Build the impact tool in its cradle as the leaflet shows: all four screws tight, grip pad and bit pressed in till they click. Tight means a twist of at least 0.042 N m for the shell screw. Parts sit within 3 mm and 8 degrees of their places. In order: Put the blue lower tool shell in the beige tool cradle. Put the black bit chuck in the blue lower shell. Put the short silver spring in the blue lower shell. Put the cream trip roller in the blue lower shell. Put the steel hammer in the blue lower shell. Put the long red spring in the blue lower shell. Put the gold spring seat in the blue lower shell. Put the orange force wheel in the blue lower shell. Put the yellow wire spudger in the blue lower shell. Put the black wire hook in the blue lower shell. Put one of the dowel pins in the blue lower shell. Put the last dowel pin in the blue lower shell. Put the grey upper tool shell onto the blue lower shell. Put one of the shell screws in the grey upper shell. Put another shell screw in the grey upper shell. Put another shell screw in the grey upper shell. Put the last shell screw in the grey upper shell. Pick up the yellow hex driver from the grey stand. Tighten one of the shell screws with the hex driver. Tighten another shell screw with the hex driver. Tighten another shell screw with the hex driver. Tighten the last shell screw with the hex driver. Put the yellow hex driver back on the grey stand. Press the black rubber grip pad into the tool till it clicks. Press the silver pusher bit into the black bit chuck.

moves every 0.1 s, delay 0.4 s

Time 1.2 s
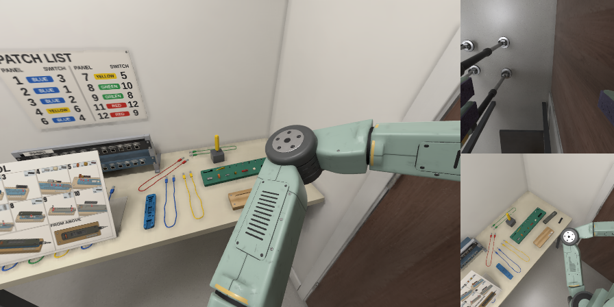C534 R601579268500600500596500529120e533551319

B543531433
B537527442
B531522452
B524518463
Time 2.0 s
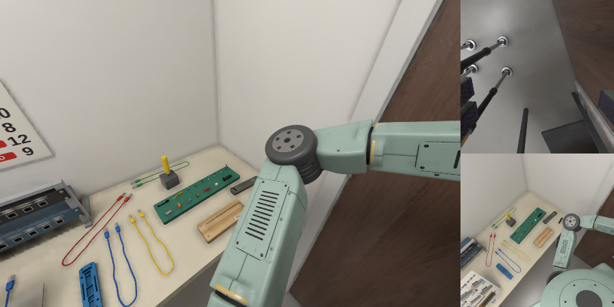C535 R601579268500600500596500529120e534550319

hold
hold
hold
hold
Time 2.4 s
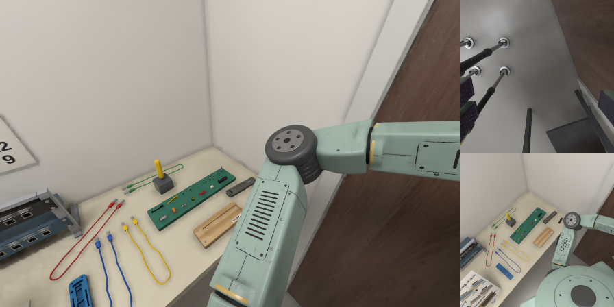C535 R601579268500600500596500529120e534550320

R499500499
R497499497498502500500
R495497494495504500500
R491495491492505500500
R488492489490507500500
R484489487488509499500
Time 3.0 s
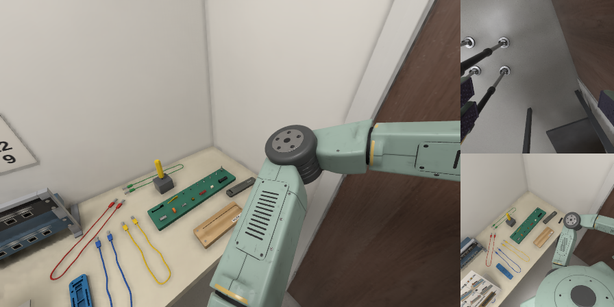C535 R600579268500600500596500529120e534550320

R480487485486511498500e495522510
R474483485483513498500
R470479486481514497500
R464475488479516496500
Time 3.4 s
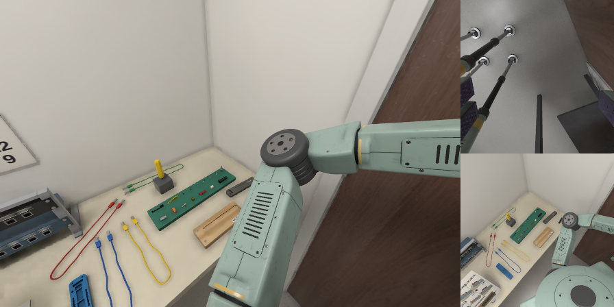C535 R596576264500599488598503520120e533554322

R458472491478518494500e487535512
R453470496477519492500e488538510
R447468501476519489500e485541509
R439468506476520487500
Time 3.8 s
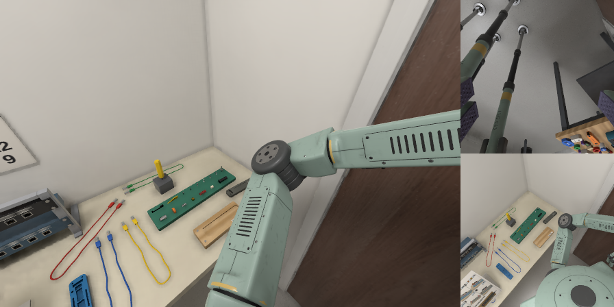C535 R583567257499592460600499497120e528566327

R432471512477520484500
R424475516477520481500
R418482519477520479500
R416488516481520477500
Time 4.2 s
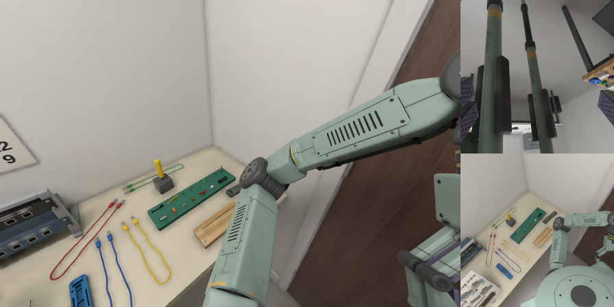C535 R561554257498574432594478474120e521582332

R425492505489521475500e502529494
R437496493496521474500e524509493
R444501489499522474500e536500492
R446508491500522474500e538497491
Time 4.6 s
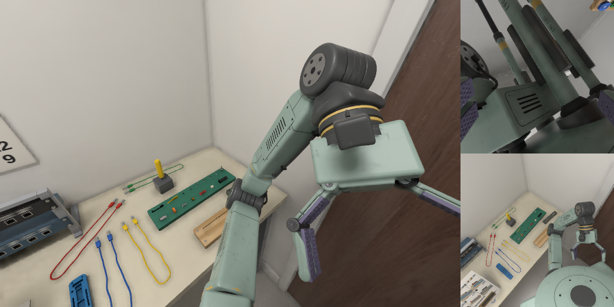C535 R532546264497553415576446464120e513597333

R448515496500521474500e538496489
R450523499500521474500e538497487
R455529502500521474500e539497485
R460534504500520475500e537496484
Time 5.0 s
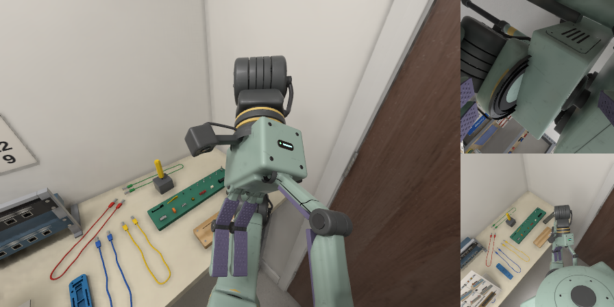C535 R505545262492549413537421452120e518604330

R457537506503519476500e527486489
R448537506510517478500e511466500
R443535506517514482500e497451509
R446535508521512486500e488447511
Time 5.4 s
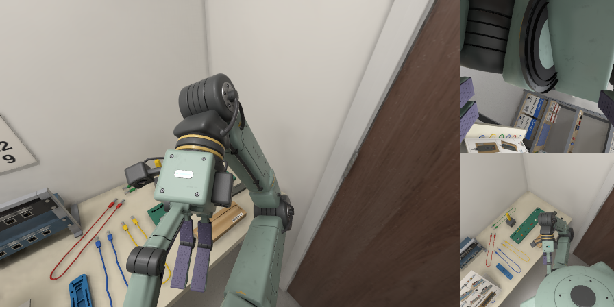C535 R483558262488553416484415449120e536603324

R452535511521511489500e483449508
R458536513521510491500e483453505
R464533515521509493500e484455502
R469533517522508494500e484455499
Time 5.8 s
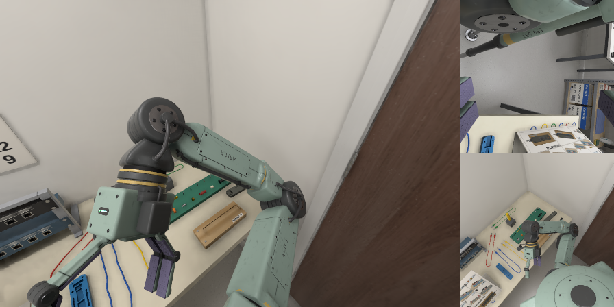C535 R464571265489568427455432443120e537592325

R473531519521507495500e484459497
R478527519519505496500e485464496
R481523520518504497500e486467495
R484520520517503498500e487470494
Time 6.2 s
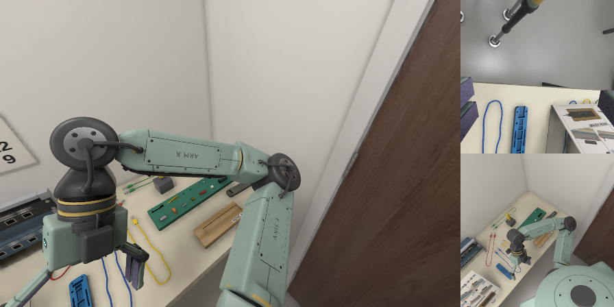C535 R445588271494589455438461432120e527568328

R487517519516503498500e489473494
R490513517514502499500e490477494
R492510515511501499500e492481494
R493508513509501500500
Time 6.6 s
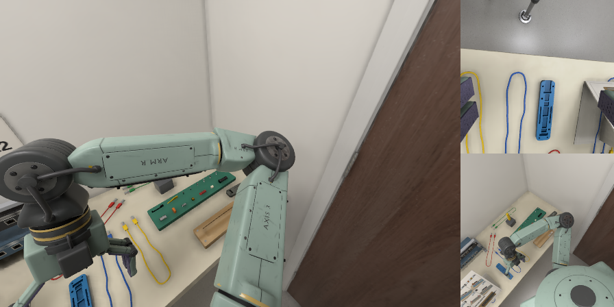C535 R438597278497597476432481429120e522557327

R495506510507501500500
R497503506505500500500
R498501503503500500500
hold
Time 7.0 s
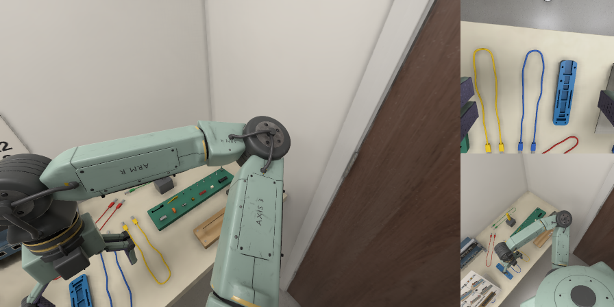C535 R434603285500600493431495428120e517548325

hold
R499501500500500500460
R493507500500500500460e490507506
R485514499501500500460e478518513
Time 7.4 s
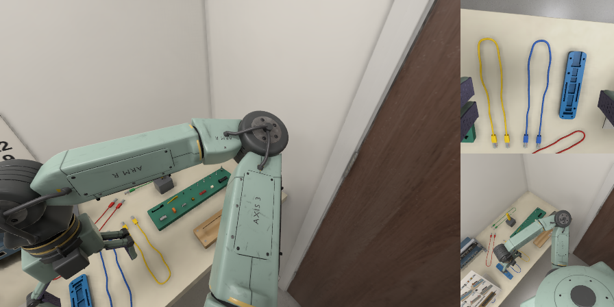C535 R433604288500600500430500428120e516545324

R478521498501500500460e467530518
R474524497500500500460e465528515
R472526497500500500460e466518509
R472525497500500501460
R472525497501500501466
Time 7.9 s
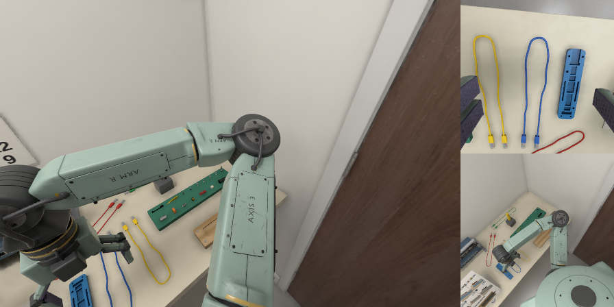C535 R429607288500600500430500428109e511548327

R473524498
R476521498
R483515499
R491508500
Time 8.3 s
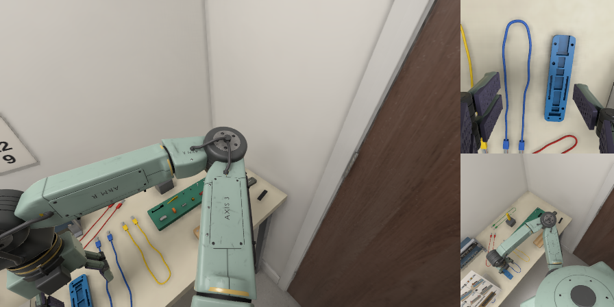C535 R417619286500600500430500428068e493558331

hold
hold
hold
hold
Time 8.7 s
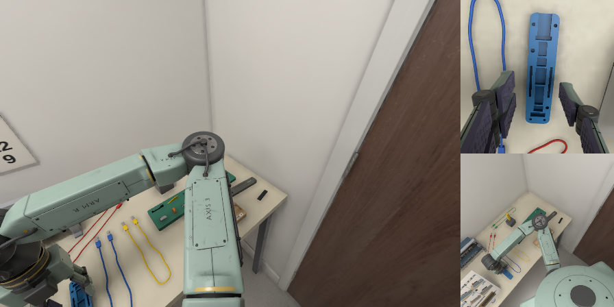C535 R408627286500600501430501428048e485560331

R501507499500502500500
R501515498500504500500
R501519498500504500500
R501517499500503500500
R501514499
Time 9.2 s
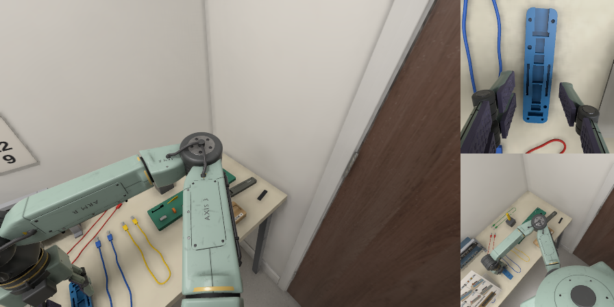C535 R408627286500600501430500428048e485560331

R501511499
R500506500
R500502500
hold
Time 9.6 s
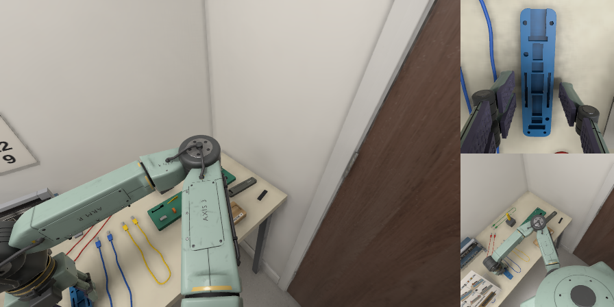C535 R408634285500600501427501432048e485563332

R500500500500500500460
R500500500500500500460
R500500500500500500460
R500500500500500500460
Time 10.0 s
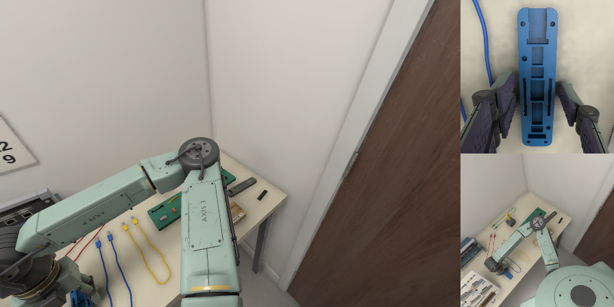C535 R408637285500600501426501432048e484564332

hold
hold
hold
hold
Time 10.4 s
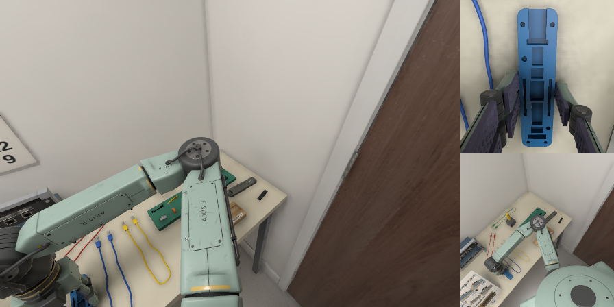C535 R408637285500600501426501432038e484564332

R500486500
R503474502500499500500
R514471510500493500500
R526478518499487500500e538501503
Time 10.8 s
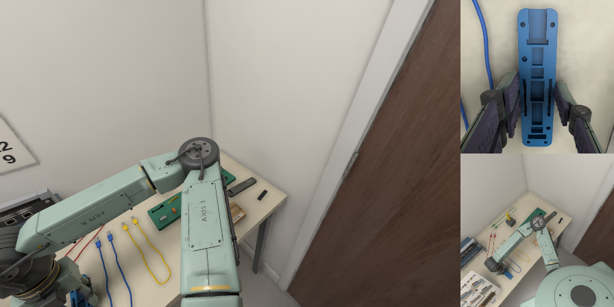C535 R408637285500600501426501432037e484564332

R534488524499483500500
R537496525500481499500
R537499526501481499500
R536500525500482499500
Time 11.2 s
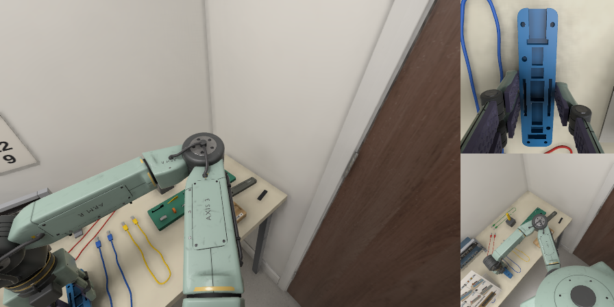C535 R411629287500600501429500429037e489560332

R538500526500481499500
R538500526500481500500
R537500525500481500500
R536500526500481500500
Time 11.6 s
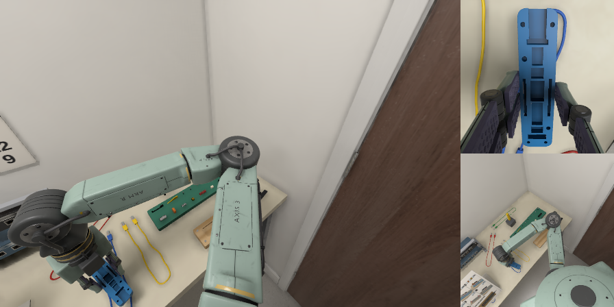C535 R427625298499600501453500412037e514565331

R537499526501481499500
R537499526501481499500
R537500525501481499500e535516480
R537500525500481500500
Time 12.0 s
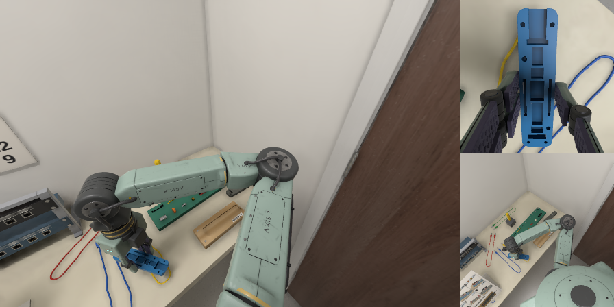C535 R441625307499600500476499403037e530569327

R538500526500480500500
R537499526500481499500e529492474
R536499526501481499500e526488474
R536499525501481500500
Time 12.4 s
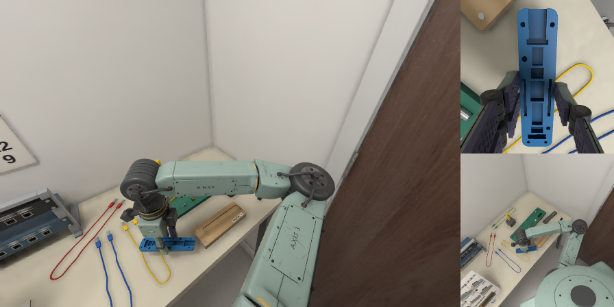C535 R457625318499600500503500400037e547575319

R536500525500481500500
R537500525500481499500e518500479
R536501525501481499500e515489479
R533503523501483500500e512493482
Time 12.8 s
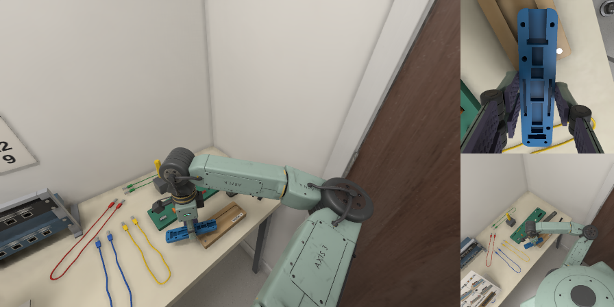C535 R475625330499600500535501406037e563577305

R523511517500488500500
R512517509500494500500
R504513502
R501504500
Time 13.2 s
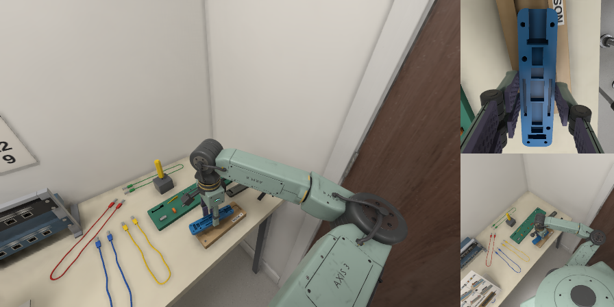C535 R489625339499600500556500417037e568576298

hold
hold
R499501500
R500503499
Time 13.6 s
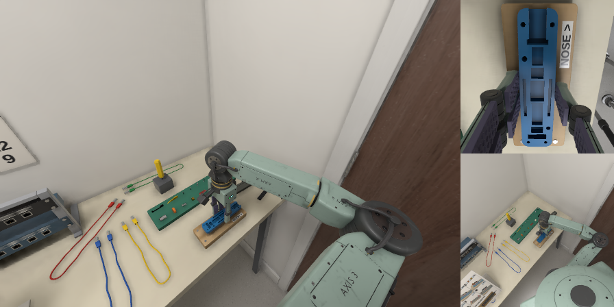C535 R495630344499600499565500424037e571579294

R501505498500499500500
R501506499
R500506500
R500505500
hold
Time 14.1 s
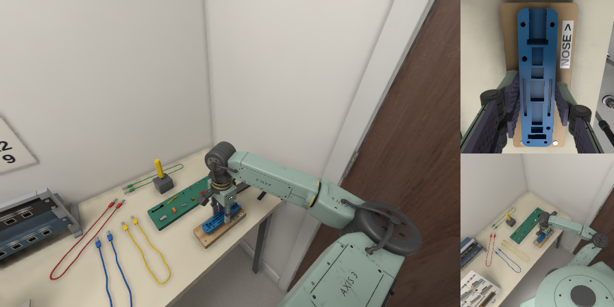C535 R495630344499600500565500424037e571579295

hold
R500501500500500500514
R500501500500500500511
hold
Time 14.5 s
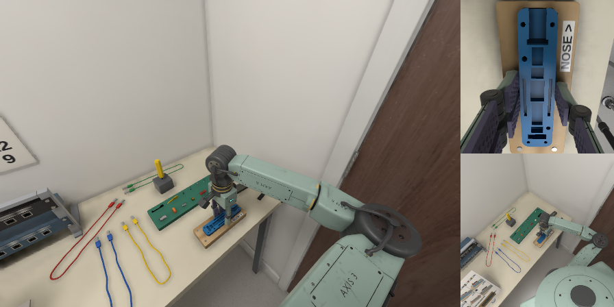C535 R496633343499600500566500425037e571580294

hold
R499496500
R499485500
R500476505500500500479
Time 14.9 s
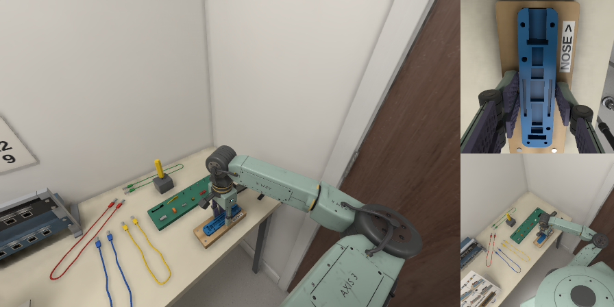C535 R496633343499600500566500425042e571580294

R500473518
R500476533500499500500
R499486543499498501500
R499494549
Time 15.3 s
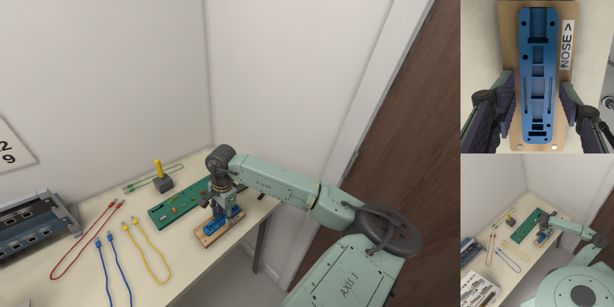C535 R495631343499600500566501425048e571579294

R498498551499499501500
R498498552500498500500
R499499551500498500500
R499498552
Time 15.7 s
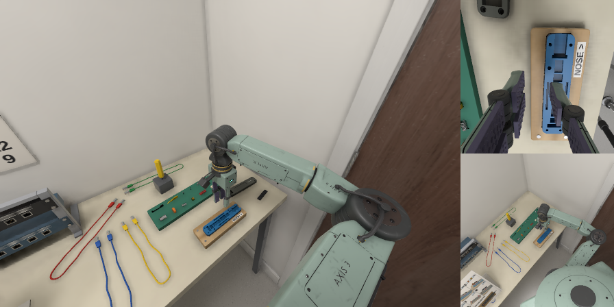C535 R495621355498600499567500426027e566574300

R499499550501499501500
R499501545501498501500
R500508532
R500513518
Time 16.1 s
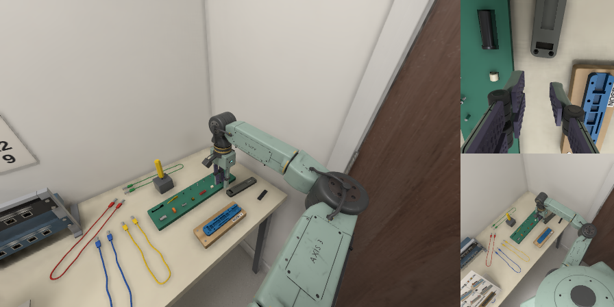C535 R495620377497600497568499427027e556573312

R501510507501500499500
hold
hold
R501509501501501500500
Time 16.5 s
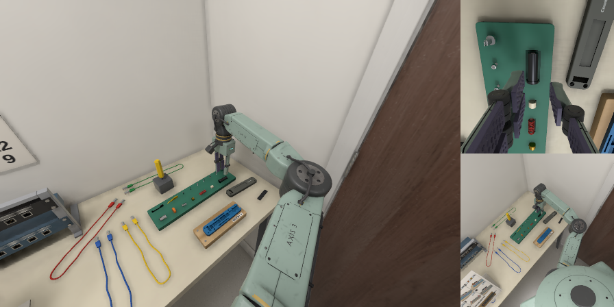C535 R495621395496600496570500428027e544573321

R502517501500502500500
R502520501
R501518500500501500500
R501516500
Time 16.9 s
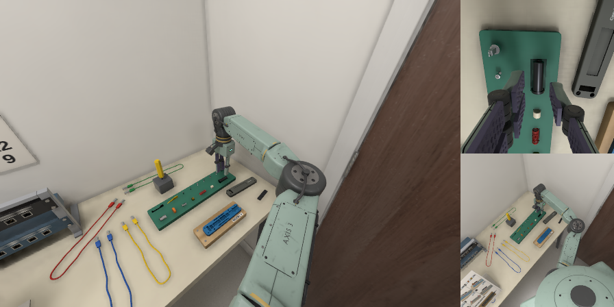C535 R495623396497600497570500428027e543574321

R500512500
R500506500
hold
hold
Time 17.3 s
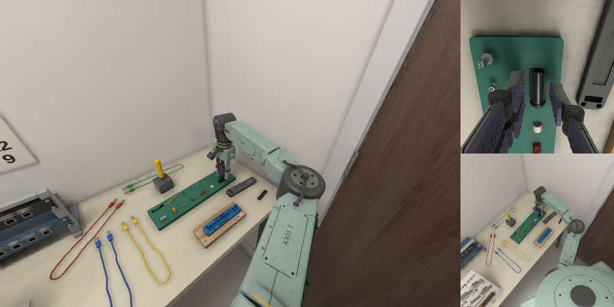C535 R496631397497600497568500427027e543578321

R500500500500500500473
hold
hold
hold
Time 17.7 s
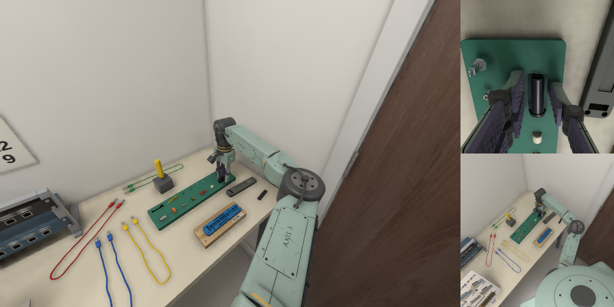C535 R496634397497600497568500427027e544580321

hold
hold
hold
hold
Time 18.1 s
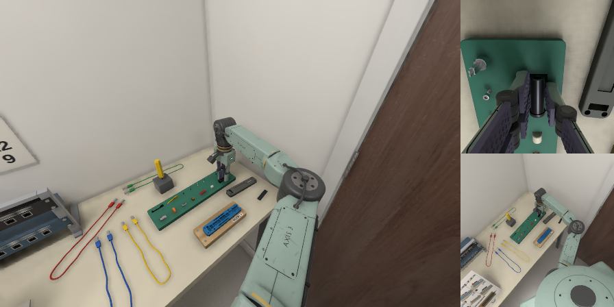C535 R496634397497600497568500427014e544580321

R500488500
R501476498
R505469487
R510471474501501500500
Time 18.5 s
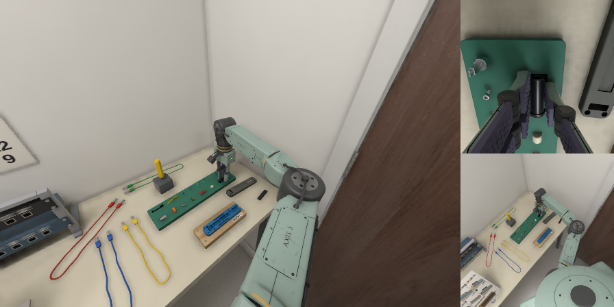C535 R496634397497600497568500427014e544580321

R515480462501501499500
R517491455500501499500e535500472
R518496452500501499500
R519497451500501499500
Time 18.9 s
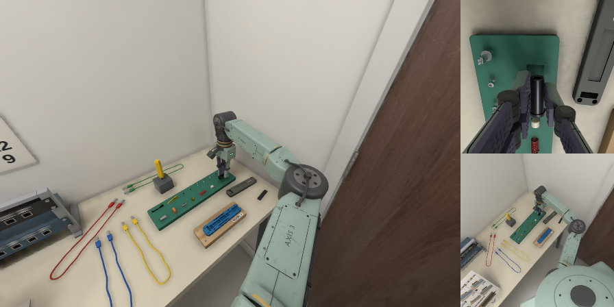C535 R496626395497600497568500427014e545576320

R518498452499501499500
R517501455499502499500
R513510465
R509518478
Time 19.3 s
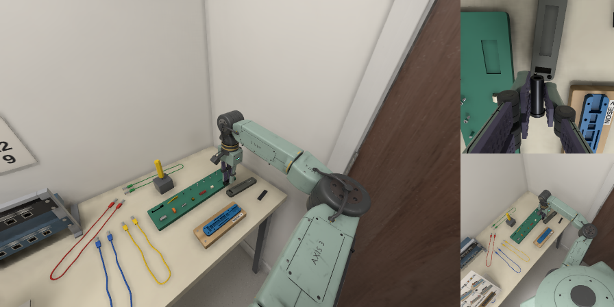C535 R503621377498600500567501426014e560574308

R504523489
R501520496500500500500
R500511499
hold
